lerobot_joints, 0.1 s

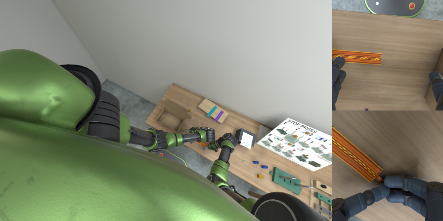R joints 9 -2 74 23 -106 35, 370 -227 0, 0 0 -100, 71 -70 0, 0, tips 0 -6 128, 12 4 130, -12 4 129. L joints -51 13 66 -29 -109 -42, 378 -54 57, 5 2 -100, 3 100 2, 126, tips 0 75 145, 12 -74 147, -12 -74 146. Torso joints 796. Base. Camera 87 29 981, 38 21 -90, 48 -88 0
{"right_j1.pos": 9.2, "right_j2.pos": -1.6, "right_j3.pos": 74.3, "right_j4.pos": 22.6, "right_j5.pos": -105.6, "right_j6.pos": 34.9, "right_grip.pos": 0, "right_thumb_x.pos": 0.0, "right_thumb_y.pos": -5.8, "right_thumb_z.pos": 128.2, "right_index_x.pos": 11.5, "right_index_y.pos": 4.0, "right_index_z.pos": 130.4, "right_middle_x.pos": -11.5, "right_middle_y.pos": 4.2, "right_middle_z.pos": 129.4, "left_j1.pos": -50.9, "left_j2.pos": 13.1, "left_j3.pos": 65.7, "left_j4.pos": -29.1, "left_j5.pos": -108.8, "left_j6.pos": -42.0, "left_grip.pos": 100, "left_thumb_x.pos": 0.0, "left_thumb_y.pos": 75.2, "left_thumb_z.pos": 145.3, "left_index_x.pos": 11.5, "left_index_y.pos": -73.6, "left_index_z.pos": 146.7, "left_middle_x.pos": -11.5, "left_middle_y.pos": -73.7, "left_middle_z.pos": 146.5, "t1.pos": 796.3, "forward.pos": 0.0, "left.pos": 0.0, "turn_left.pos": 0.0}

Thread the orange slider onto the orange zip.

{"right_j1.pos": 9.2, "right_j2.pos": -1.7, "right_j3.pos": 74.4, "right_j4.pos": 22.6, "right_j5.pos": -105.6, "right_j6.pos": 34.9, "right_grip.pos": 0, "right_thumb_x.pos": 0.0, "right_thumb_y.pos": -4.1, "right_thumb_z.pos": 126.8, "right_index_x.pos": 11.5, "right_index_y.pos": 1.3, "right_index_z.pos": 129.0, "right_middle_x.pos": -11.5, "right_middle_y.pos": 3.5, "right_middle_z.pos": 128.8, "left_j1.pos": -50.2, "left_j2.pos": 14.9, "left_j3.pos": 62.0, "left_j4.pos": -27.6, "left_j5.pos": -108.1, "left_j6.pos": -42.9, "left_grip.pos": 100, "left_thumb_x.pos": 0.0, "left_thumb_y.pos": 74.9, "left_thumb_z.pos": 145.2, "left_index_x.pos": 11.5, "left_index_y.pos": -74.0, "left_index_z.pos": 146.6, "left_middle_x.pos": -11.5, "left_middle_y.pos": -74.0, "left_middle_z.pos": 146.3, "t1.pos": 796.3, "forward.pos": 0.1, "left.pos": -0.1, "turn_left.pos": 0.0}
